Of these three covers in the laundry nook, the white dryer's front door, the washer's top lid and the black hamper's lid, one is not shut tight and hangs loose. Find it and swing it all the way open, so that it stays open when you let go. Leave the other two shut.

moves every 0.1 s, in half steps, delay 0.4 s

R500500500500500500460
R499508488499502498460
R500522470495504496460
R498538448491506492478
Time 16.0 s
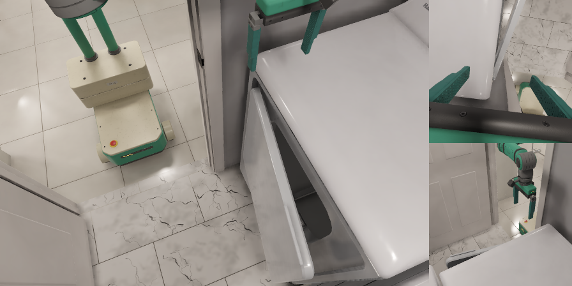C562 R535622372500600500406500465128e439566365

R499550433489508489500
R499556423486508488500e467522470
R500558424486508488500e469522473
R499560423486510488500e469526473
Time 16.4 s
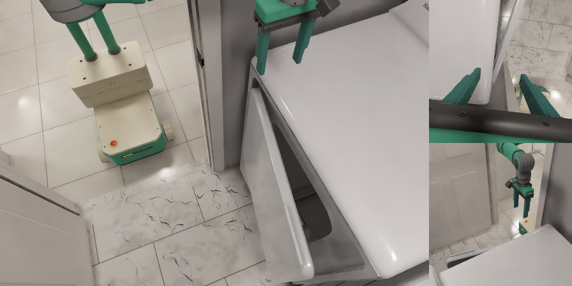C562 R535625367502600497406501467071e438567364

R500560424486510488500e472530476
R501562426487510487500e474532479
R504562426487510487500e478534481
R504562426486508488500e482536486
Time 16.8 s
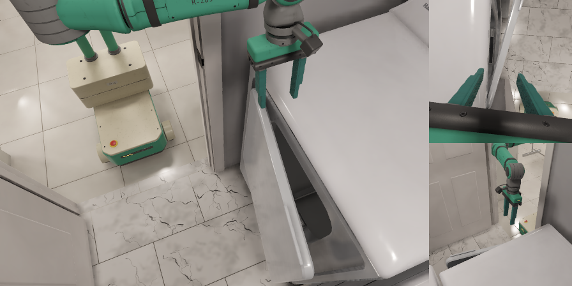C562 R534638351510599487404506473070e431572357

R505566431486508488500e486536488
R506568432486510488500
R510568434486508488500
R512564443488506491500
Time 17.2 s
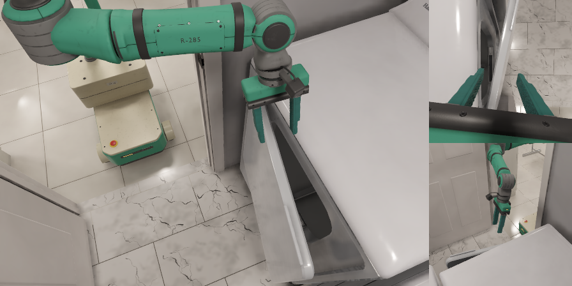C562 R535652334518595476403513479070e426579353

R512558456491506492500
R511548469494504495500e509526508
R509536478496502498500
R507520490498502497500
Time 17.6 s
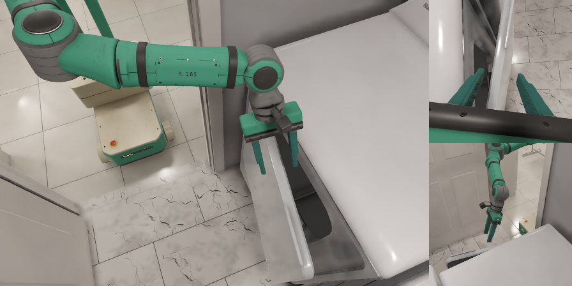C562 R536667319523591465403519484070e424589351

hold
R499500498500500500500
hold
R500500500
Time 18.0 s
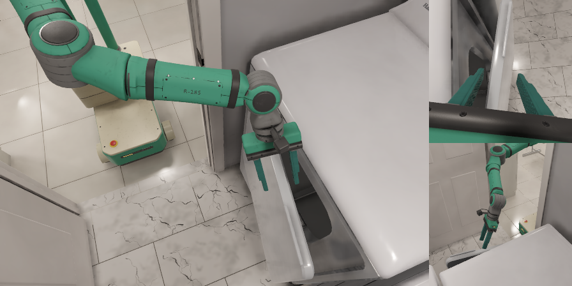C562 R539677313525589461403521486070e426595353

R510512493
R521532481500498500500
R526548475
R521556471
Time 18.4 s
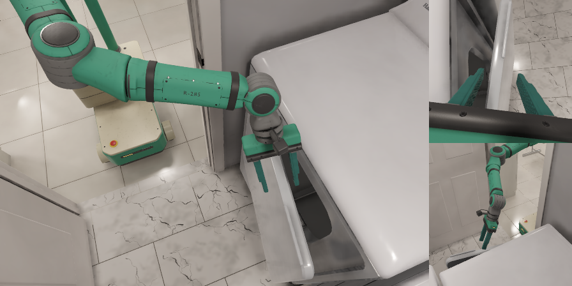C562 R539677312526589461403522486070e426596353

R518556474
R515550476499500498468
R512532486
R505514494
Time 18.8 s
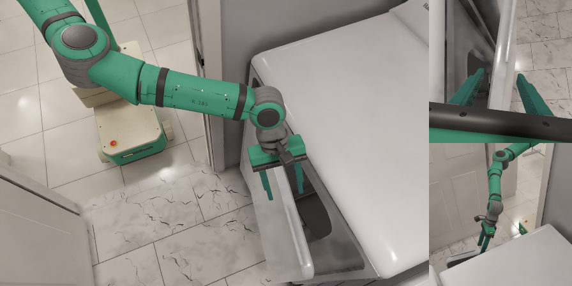C562 R543687307526589462403521485070e434604359

hold
R499504496
hold
hold
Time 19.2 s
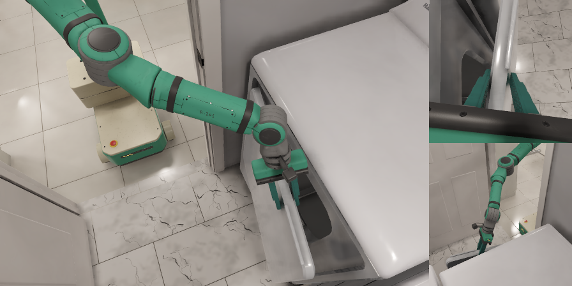C562 R546694304526589462404522485040e439609365

R477504493500504500500e479492479
R447504487501510502500e452486457
R415504487502516503500e425486439
R396504489505518504500e409486434
R386504496505520504500e403486436
R386504502505520504500e405486445
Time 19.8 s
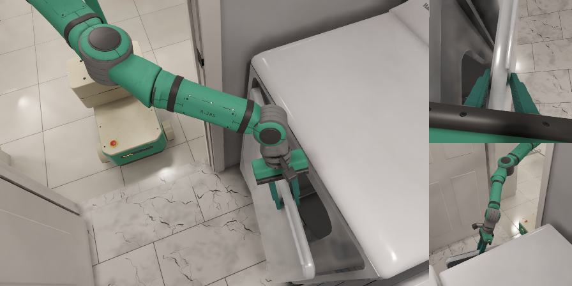C562 R544694304525589462403521486040e438608364

R387504511505520504500e406488453
R387504516505520504500e408490459
R388506525505520504500e408490465
R389506532505518504500e410492471
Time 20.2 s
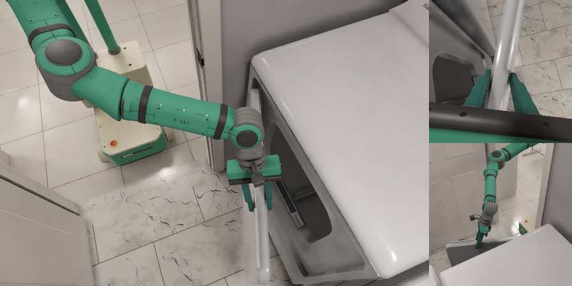C562 R523694302516591462402518500040e420604351

R392506540507516502500e411494475
R396506545507516502510e411494480
R399506552506516501500e415498485
R400504557506516501500e416500489
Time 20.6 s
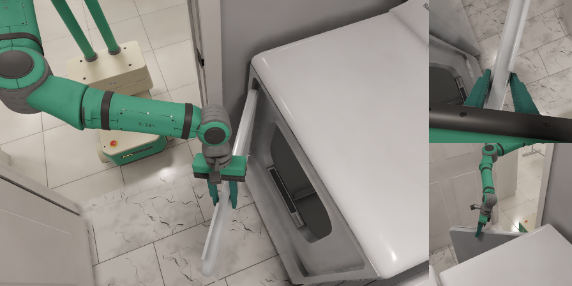C562 R495694307506593464403514521041e396601340

R402500563507518502500e421498492
R406502567507520502500e429500496
R410502574508520504490e436504499
R415502580510520503500e440508501
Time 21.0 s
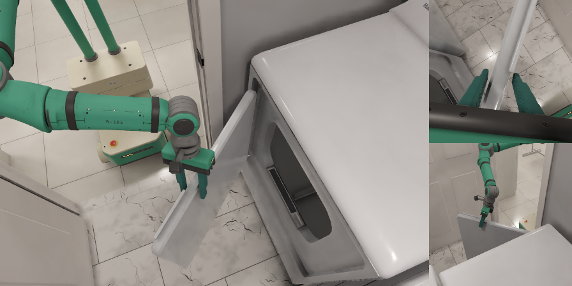C562 R476695315500595468407511534051e383600338

R422502582508520501500e445510504
R427502586507518502490e451512505
R434502591506518501490e456516506
R439502592504514502490e465516507
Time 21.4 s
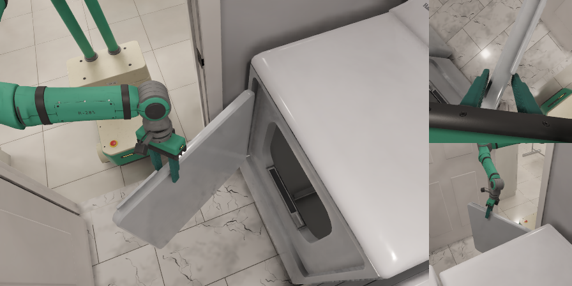C562 R453695332493597475414507551045e364601337

R449502585503510500500e475516507
R460502573501504502500e486514505
R473502556497500502500e497510502
R478502544497496502500e506506501
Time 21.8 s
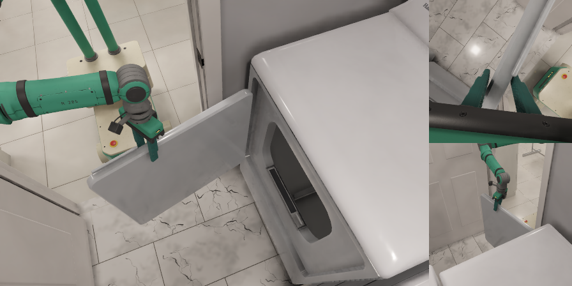C562 R439695349489598483424503565045e355604338

R487502530495490504500
R492502519495488504500
hold
hold
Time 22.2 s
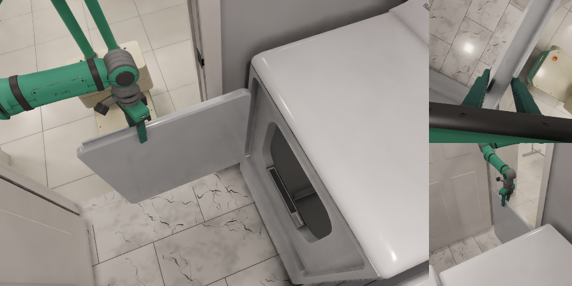C562 R431695365488599490435500576045e349609339

R497498502492486503540
R497490500492486503540
R502464496492486503540
R504436492496492501540e510454490
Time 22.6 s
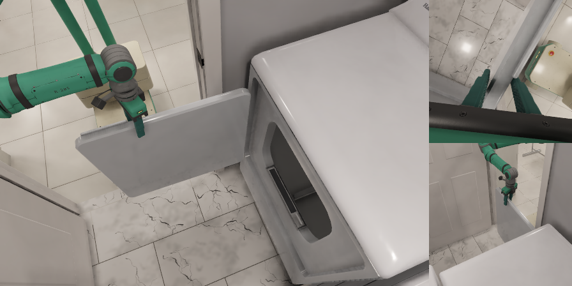C562 R429695369488599493437498578044e348610340

R504414489497496500532e503440490
R505402484498498501500e501436492
R509406476e501440494
R510420470e498448497
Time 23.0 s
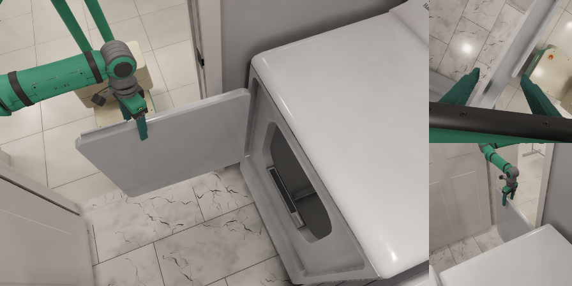C562 R429692369487599490434499575096e349608339

R507444472
R506466478
R506484485
R505496494
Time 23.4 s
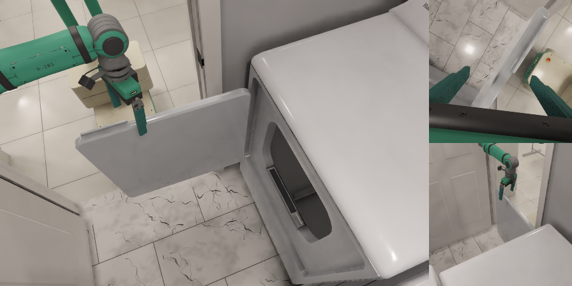C562 R431670364487599488432500574128e349592337

hold
hold
hold
hold
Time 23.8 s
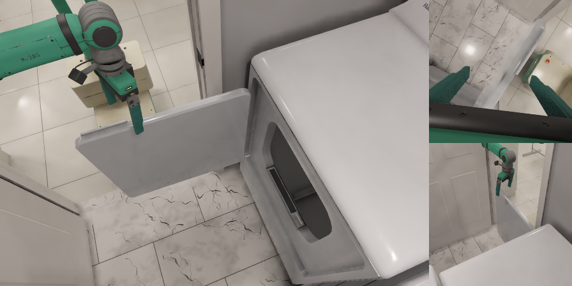C562 R431663361487598488432500574128e349589338

hold
hold
hold
hold
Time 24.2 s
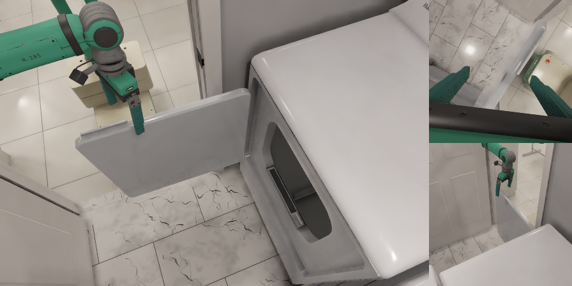C562 R432663361487598488432500574128e349589337

R498498501
hold
R499500498
hold
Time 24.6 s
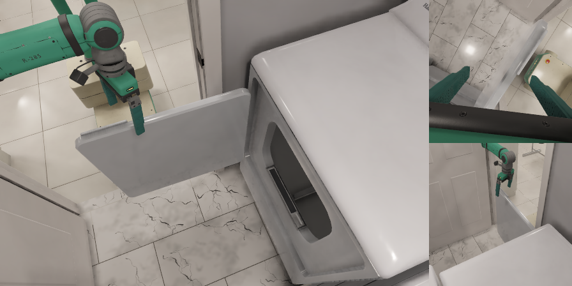C562 R432663361487598488432500573128e350589337

hold
R500500500
hold
hold
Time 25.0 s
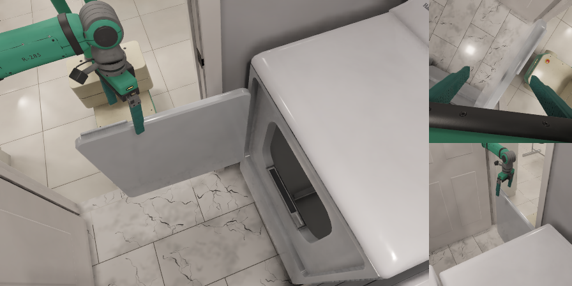C562 R432663361487598488432500574128e349589337

hold
hold
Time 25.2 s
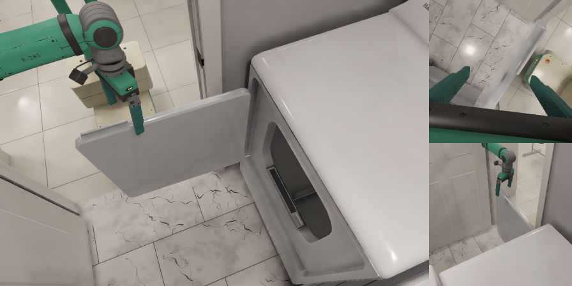C562 R432663361487598488433500574128e349589337

hold
hold
hold
hold
hold
hold
hold
hold
hold
hold
hold
hold
R501500502
hold
hold
R499498498
hold
hold
hold
hold
hold
hold
hold
hold
hold
hold
R501500502
hold
hold
hold
hold
hold
hold
hold
hold
R500500500
hold
hold
R499500498
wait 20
R501500502
hold
hold
R499500498
hold
hold
hold
hold
hold
hold
hold
hold
hold
hold
hold
hold
hold
hold
hold
hold
hold
hold
hold
R501498502
hold
hold
R499500498
hold
hold
hold
hold
hold
hold
hold
hold
hold
hold
hold
R501500502
hold
hold
hold
hold
hold
R500500500
hold
hold
hold
R500500500
R499500498
hold
hold
hold
hold
hold
hold
hold
hold
hold
hold
hold
hold
R501500502
hold
hold
hold
hold
hold
hold
hold
hold
R500498500
hold
R499500498
done
